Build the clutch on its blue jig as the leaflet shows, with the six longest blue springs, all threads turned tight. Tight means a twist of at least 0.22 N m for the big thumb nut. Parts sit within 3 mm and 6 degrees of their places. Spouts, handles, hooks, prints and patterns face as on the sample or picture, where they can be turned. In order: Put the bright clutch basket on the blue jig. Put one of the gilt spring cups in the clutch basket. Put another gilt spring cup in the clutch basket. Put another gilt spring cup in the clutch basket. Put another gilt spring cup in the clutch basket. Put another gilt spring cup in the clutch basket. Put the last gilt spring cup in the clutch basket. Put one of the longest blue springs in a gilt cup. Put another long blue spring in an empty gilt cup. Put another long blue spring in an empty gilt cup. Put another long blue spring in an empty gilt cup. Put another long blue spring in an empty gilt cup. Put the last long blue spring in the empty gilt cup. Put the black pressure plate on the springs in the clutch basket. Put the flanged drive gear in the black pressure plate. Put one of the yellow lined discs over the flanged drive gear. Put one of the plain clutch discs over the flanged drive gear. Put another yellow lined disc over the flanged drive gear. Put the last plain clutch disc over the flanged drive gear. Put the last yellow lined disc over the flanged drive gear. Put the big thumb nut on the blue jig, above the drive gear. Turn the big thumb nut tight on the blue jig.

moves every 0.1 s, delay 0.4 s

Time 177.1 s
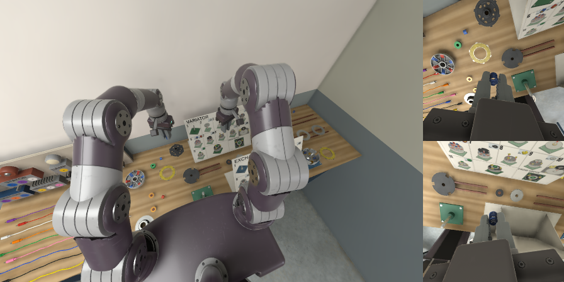C555 R519647368500600500577500564014e529546313 L447647358500600500598500482014e447555298

R502499499 B486450500
B485446500
B483441500
B482438500
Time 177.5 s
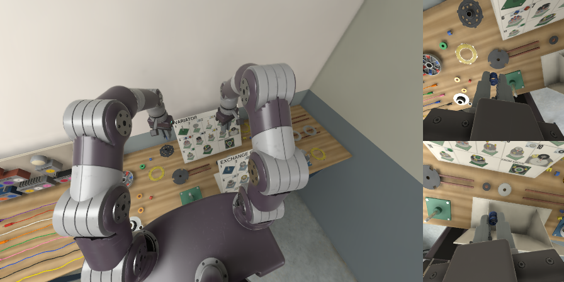C555 R519647368500600500577500564014e526547312 L447647358500600500598500482014e445555298

B482436500
B481433501
B481433501
B481432500
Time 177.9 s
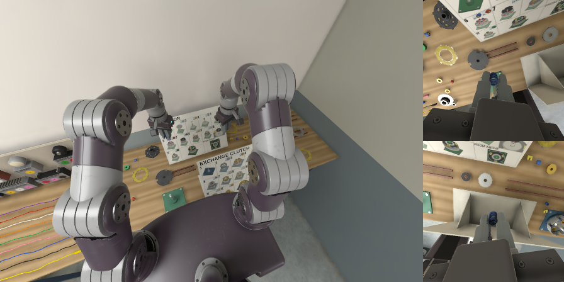C555 R519647368500600500577500564014e525546312 L447647358500600500598500482014e444555298

B481431500
B481431501
B481430501
B481432500
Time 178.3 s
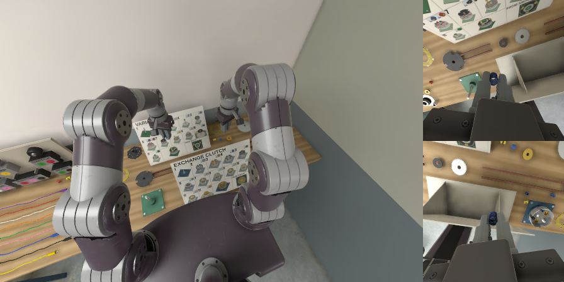C555 R518647368500600500577500564014e524547312 L447647358500600500598500482014e442555298

B481433500
B482437500
B483439500
B484443501
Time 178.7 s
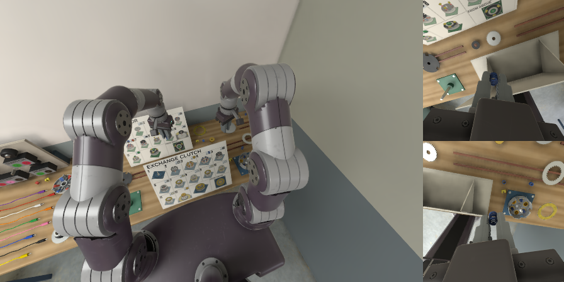C555 R519647368500600500577500564014e524547312 L447647359500600500598500482014e442555298

B484446501
B486450500
B487453500
B488458500
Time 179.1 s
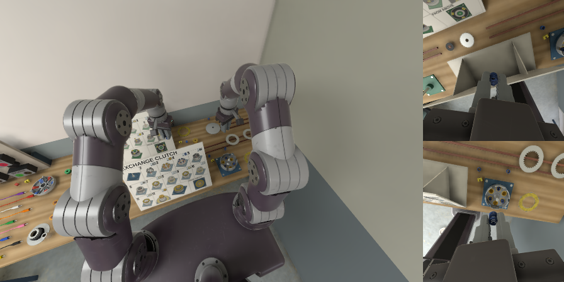C555 R518647368500600500577500564014e524547313 L446647359500600500598500482014e442555298

B489464500
B492469500
B493475501
B494480501
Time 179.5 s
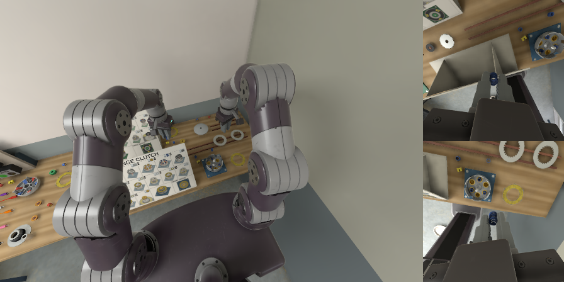C555 R518647368500600500577500564014e525547313 L446647358500600500598500482014e443555298

B496486500
B498492500
hold
hold
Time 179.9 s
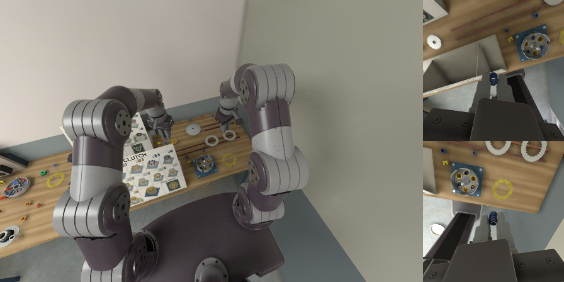C555 R518647368500600500577500564014e527547313 L446647358500600500598500482014e445555298

hold
hold
hold
L512499490500502500500
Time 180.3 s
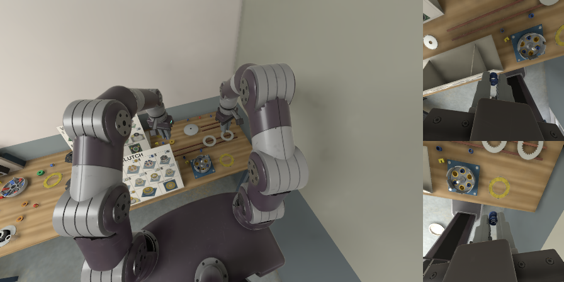C555 R518647368500600500577500564014e527547313 L446647358500600500598500482014e446555298

L524499481500505500500
L534498477500507500500
L541498477500507500500
L546499485500507500500
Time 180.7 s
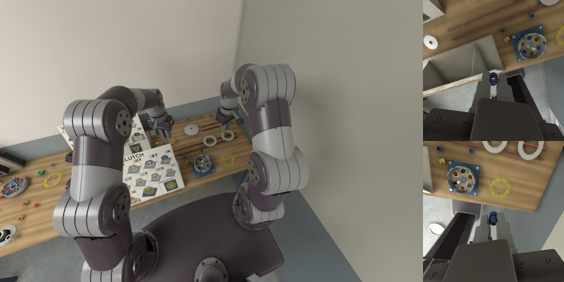C555 R519647368500600500577500564014e528547312 L448647357500600500598500480014e447554297

L547500497500508499500
L546501510500508499500
L542504520500508499500
L537514523500508499500
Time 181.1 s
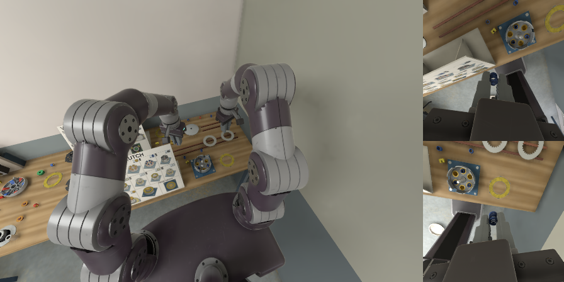C555 R518647368500600500577500564014e528547313 L466647349499600500595501470014e456551292

L531526521501508498500
L522537515503508497500
L513545509505508497500
L506547504505508497500
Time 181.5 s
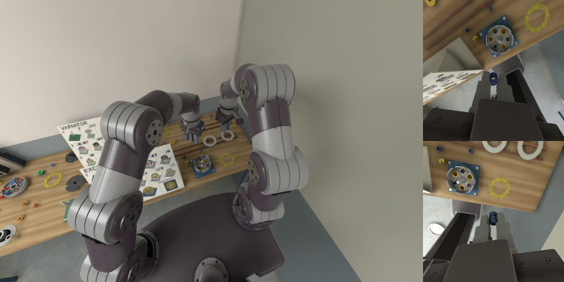C555 R518647368500600500577500564014e528547313 L483649355500600500592500460014e463556296

L502549501505508497500
L500549501505508497500
L500549501505507497500
L499549500505507497500
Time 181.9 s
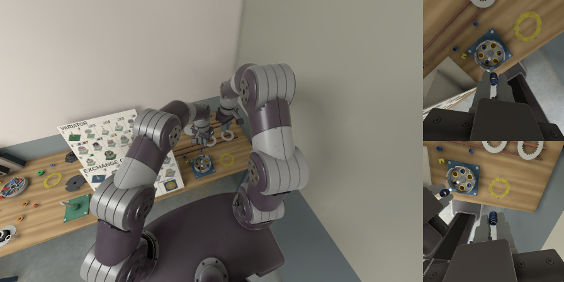C555 R518647368500600500577500564014e528547313 L491666360503600503586499449014e469568304

L499548500505507497500
L499542500504506498500
L498534499
L498519499
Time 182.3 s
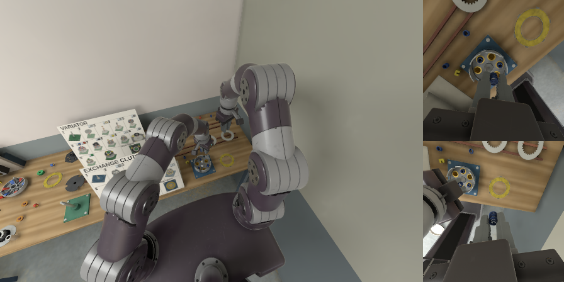C555 R518647368500600500577500564014e528547313 L492688361507599508580499439014e471581309

L499505500
L499500499501500500500
hold
hold
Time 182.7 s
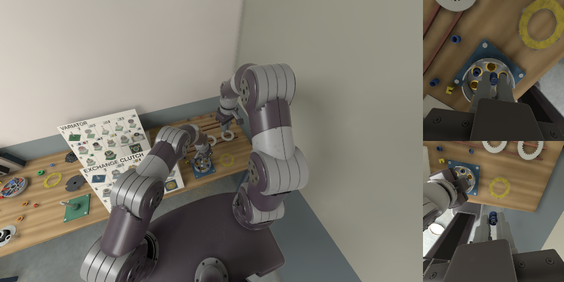C555 R518647368500600500577500564014e528547313 L492706361510599512575500434014e471595313

hold
hold
hold
L499499500
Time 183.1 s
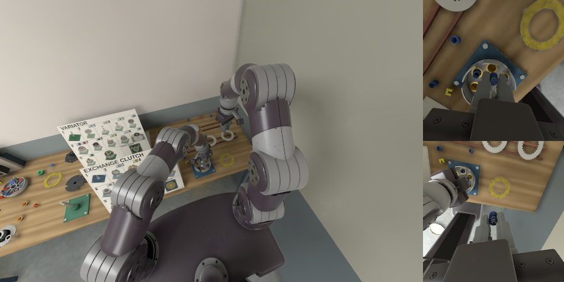C555 R518647368500600500577500564014e528547313 L492706361510599512575501434014e471595313

hold
L499499499
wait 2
L499506499
L498513500500500499500
L499514500
L499512499
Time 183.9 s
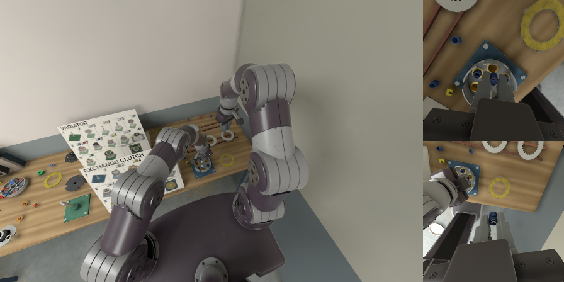C555 R518647368500600500577500564014e528547313 L492706362510599512575501434014e471595313

L499510498
L500509498
hold
hold
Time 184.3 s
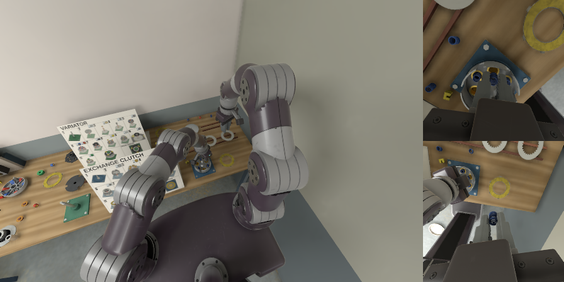C555 R518647368500600500577500564014e528547313 L492710362511599512575500434014e471599314

L499499499
hold
hold
L500501499
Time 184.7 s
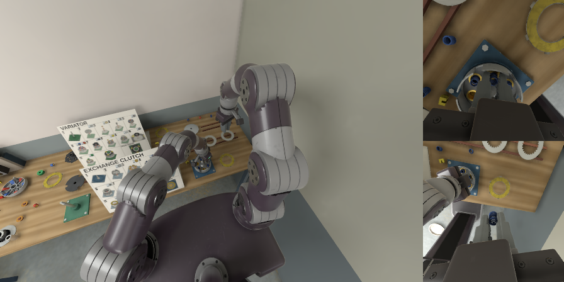C555 R518647368500600500577500564014e528546313 L492715362511599512575500434014e471603314

L500502500
L500503500
L500504500
L500504499
L499504498
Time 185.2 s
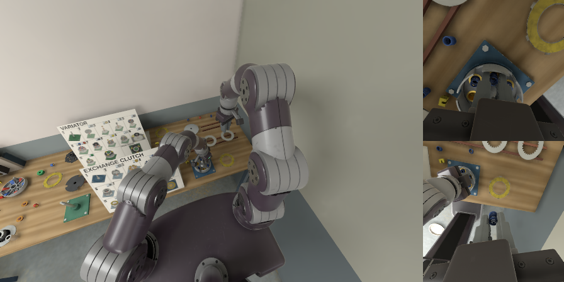C555 R518647368500600500577500564014e528547313 L492715362511599512575500434014e471603314

L499504498
L499503499
hold
hold
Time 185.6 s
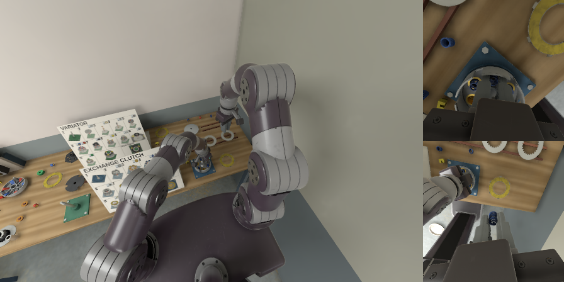C555 R518647368500600500577500564014e528547313 L492717362511599512575500434014e471606314

hold
L500499498500501500510
L500499499500501500505
hold
hold
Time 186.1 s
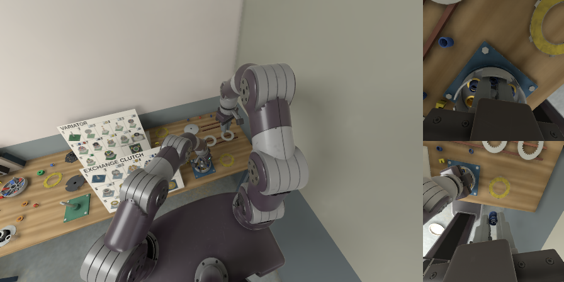C555 R518647368500600500577500564014e528547313 L492719362511599512575500434014e471607314

L499497498
L499489498
L500479499
L500469499
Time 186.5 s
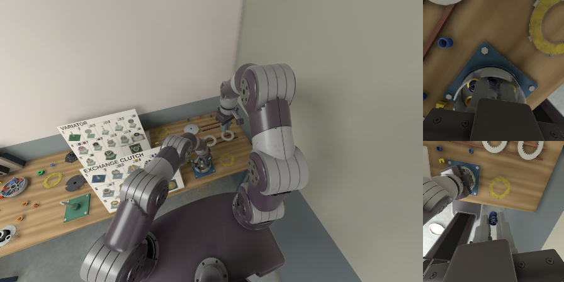C555 R518647368500600500577500564014e528547313 L492719362511599512575500433019e471607314

L497461496499500501500
L488458488497500503500
R497501498500499500500 L478460478495500505500
R488512495500495500500 L468467469493500506500
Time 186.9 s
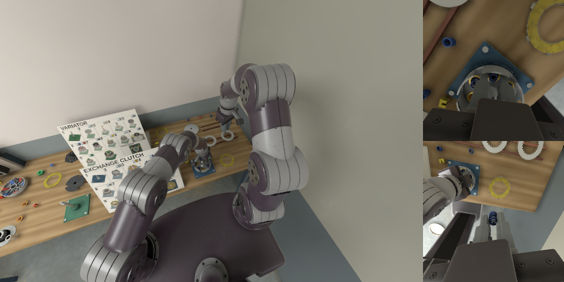C555 R518647368500600500577500564014e528547313 L492714362511599512575500434019e471603314

R479524492501491500500 L463475465493500506500
R473532491501488500500 L461479463494500504500
R469537490500486500500 L461480463496500503500
R467540489500485500500 L461480462
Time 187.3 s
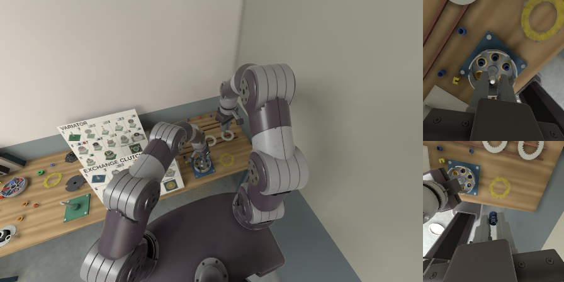C555 R518647368500600500576500565014e527547313 L487697357507599509575501433019e469586310

R468539489501485501500 L462481463
R468538489501486501500 L467483467
R467539488501486501500 L474487474
R468540489501485501500 L486493486
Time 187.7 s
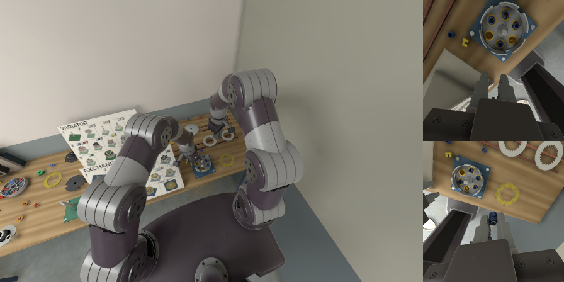C555 R507661365501600499564500577014e521553318 L471687343501600502575500433019e461571304

R469541490501485501500 L495498495
R471542492501485501500
R475543493500486501500
R485539495500490501500
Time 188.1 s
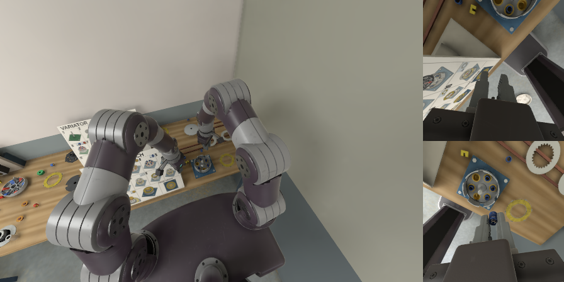C555 R493679360501600500545500589014e510564324 L457680329501600501575500433019e453560297

R493533497501494500500 L500499498
R498518498
hold
hold
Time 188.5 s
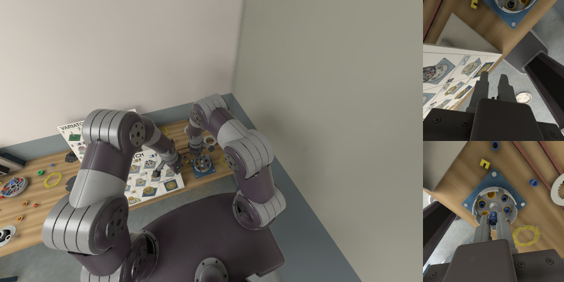C555 R481698357501600500524500597014e499579328 L456680328500600501575500433019e452560296

hold
hold
hold
R500499501
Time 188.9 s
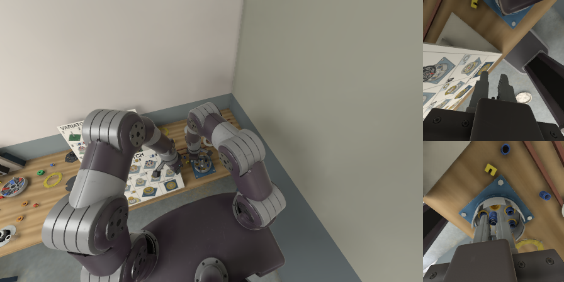C555 R479707356501600500519499598014e496586329 L456679328500600500575500433019e452560296

L501499499
hold
hold
R500501499
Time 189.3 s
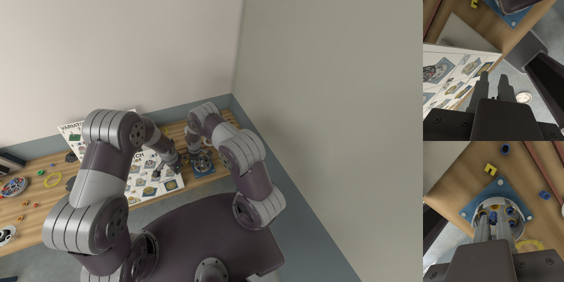C555 R479707356501600500519500598014e497586330 L456679328500600500575500433019e452560296

R501506500500500501500
R502512501
R502514500
R501512499
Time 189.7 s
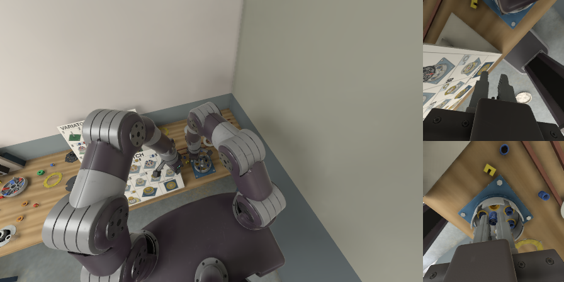C555 R479707356501600500519499598014e497586330 L456679328500600500575500433019e452560296

R500510499
R500509499
R500505499
R500501499
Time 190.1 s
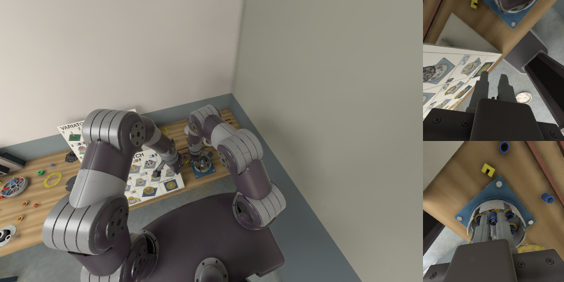C555 R480713357500600500519500598014e496591331 L456679328500600500575500433019e452560296

hold
hold
hold
R500500499
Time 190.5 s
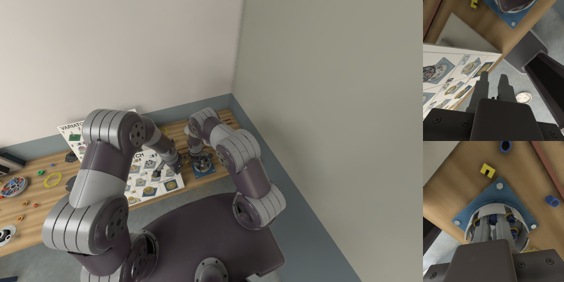C555 R480716357500600500519500598014e496594332 L456679328500600500575500433019e452560296

R499501499
R499502499
R499503500
R500504500
R500505499
R500505499
R500503499
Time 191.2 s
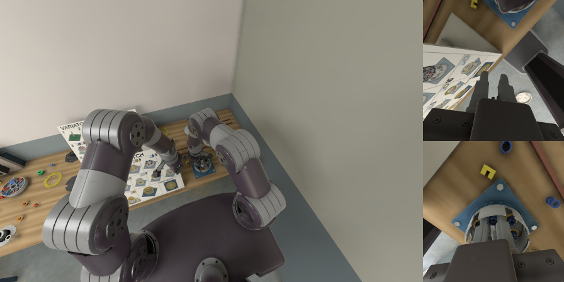C555 R479717357500600500519500598014e496595332 L456679328500600500575500433019e453560296

R501501499
hold
hold
hold
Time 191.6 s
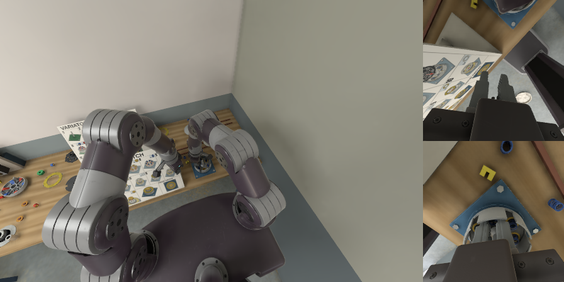C555 R479719357500600500519500598014e495597332 L456679328500600500575500433019e452560296

R500499499500500500510
R500499499500500500505
hold
hold
R500495499
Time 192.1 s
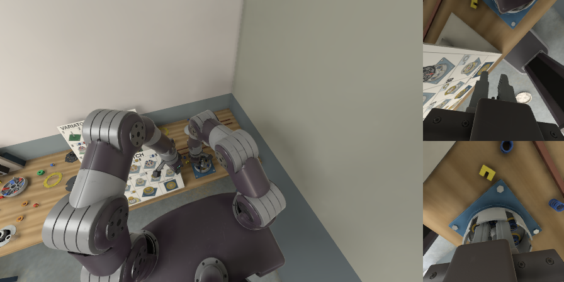C555 R479720357500600500519500598014e495598333 L456679328500600500575500433019e452560296

R500486499
R500476499
R501468498
R501468500500504500500
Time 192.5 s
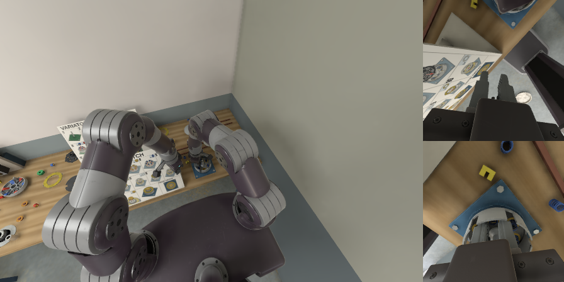C555 R479720357500600500519500598019e495598333 L456679328500600500575500433019e452560296

R502474504500510500500
R503482508500514499511
R503492511500516499500
R502499514500517500500
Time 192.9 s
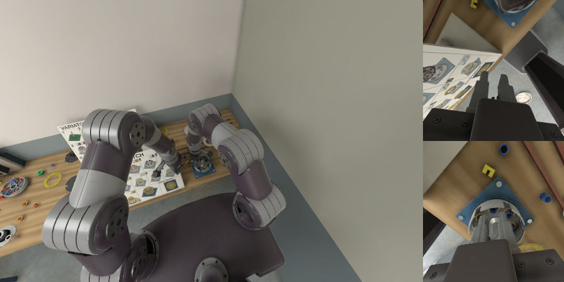C555 R479708357500600501520499598019e497589331 L456679328500600500575500433019e453560296

R503502514499518500500
R504503513500518500500
R504503513500518500500
R503504513500518500500
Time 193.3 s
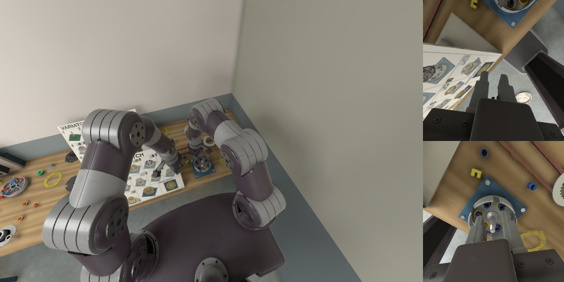C555 R480702361500600501541499591030e499583330 L456679328500600500575500433019e452560296

R503504512500518500500
R503504513501517500500
R503505513501517500500
R503505512500518500500
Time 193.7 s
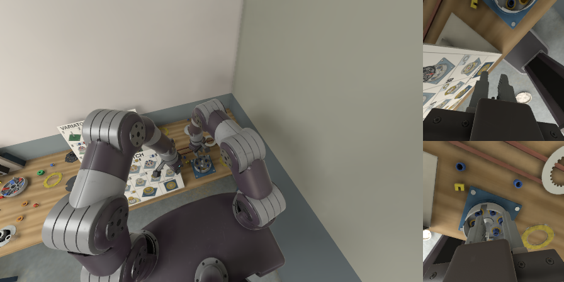C555 R482704367500600500565500576030e500587334 L456679328500600500575500433019e452560296

R503505513500518500500
R503505513501518500500
R503505512501517500500
R503505513500517500500
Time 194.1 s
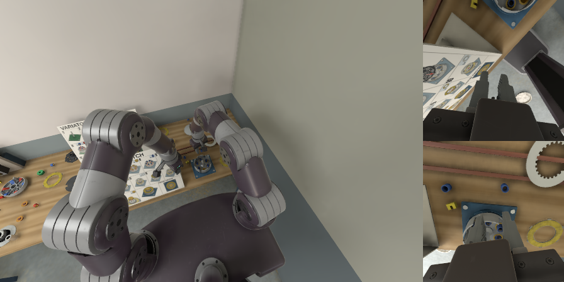C555 R483707373501600500583500556030e502591337 L456679328500600500575500433019e452560296

R503505513500517500500
R502504509501514500500
hold
R500499500
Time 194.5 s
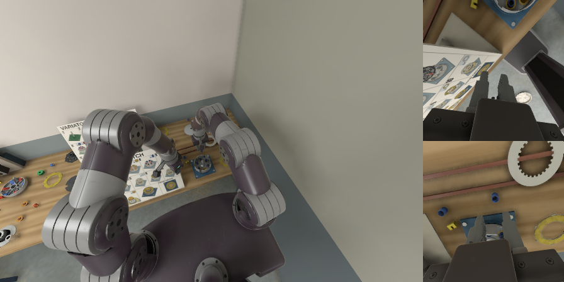C555 R485710380501600499596500528030e503597341 L456679328500600501575500433019e452560296

L500499499
hold
R499505501
R497516504
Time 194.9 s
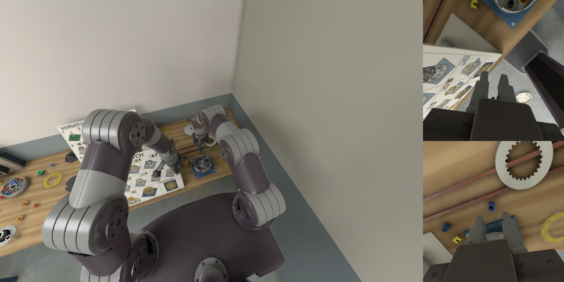C555 R485711383501600500599499516030e504600341 L456679328500600500575500433019e452560296

R497521504
R498519502
R499515500
R500512499
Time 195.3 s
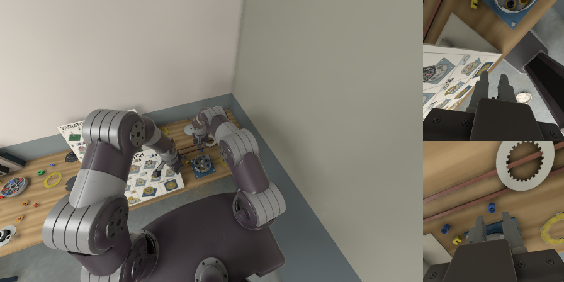C555 R485713384501600500599499516030e504601342 L456679328500600500575500433019e452560296

R500507499
R500502499
R500500499
R500499499500500501476
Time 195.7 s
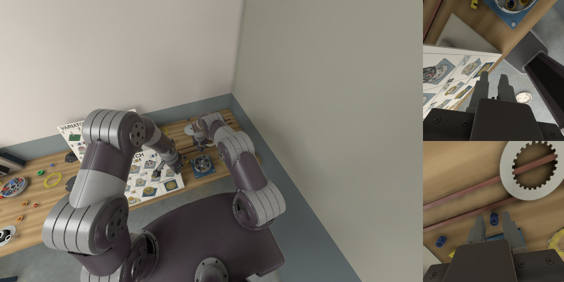C555 R484722385501600500599499516030e503611343 L456679328500600500575500433019e453560296

R500499499
hold
hold
hold
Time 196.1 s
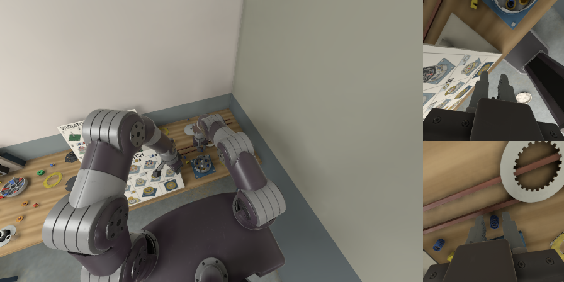C555 R484723385500600500599500516028e503612343 L456679328500600500575500433019e452560296

hold
R501491499
R501482499
R500474498500499500500
R499469495500498499500
R496466485500497499500
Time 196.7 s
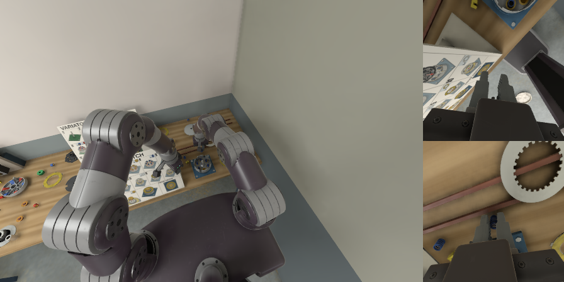C555 R484722385500600500599500516014e503611343 L456679328500600500575500433019e452560296

R493465474500496500500
R497473463499495500500
R503482455499495499500
R509487452499496499500
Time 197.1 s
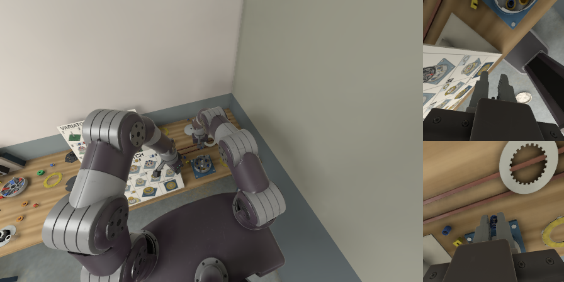C555 R483709382500600501598500519014e503598340 L456679328500600500575500433019e452560296

R513490453499496500500
R515497453499495500500
R514505457499495499500
R509516472
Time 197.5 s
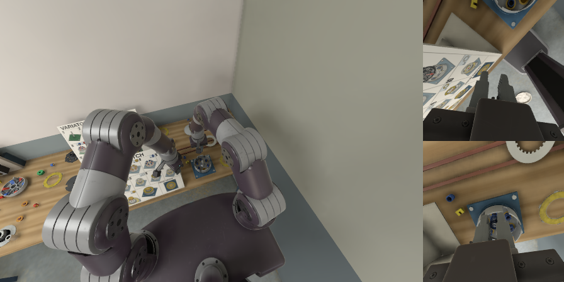C555 R483701368500600501597499525014e502585334 L456679328500600500575500433019e453560296

R504524488500499500500
R501517497
R500506499
R500499499500500500500
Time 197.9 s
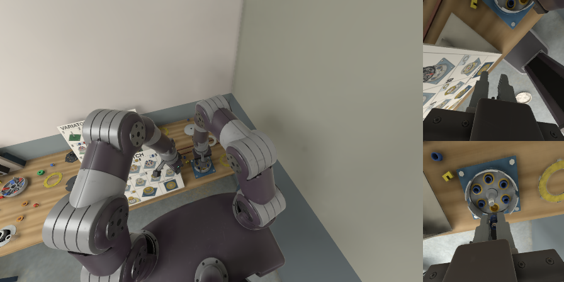C555 R489701349501600501595499532014e502577327 L456679328500600500575500433019e452560296

hold
hold
R499509500
R499519501
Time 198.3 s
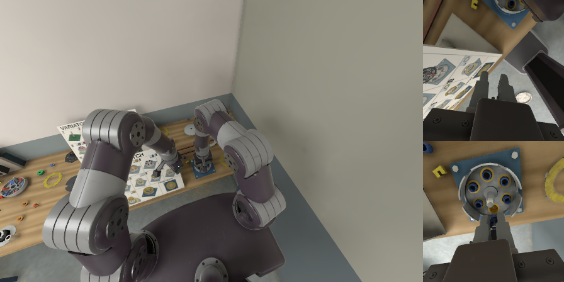C555 R490707347500600501595499532014e501582328 L456679328500600500575500433019e453560296

R500520500
R500515499
R500507499
hold
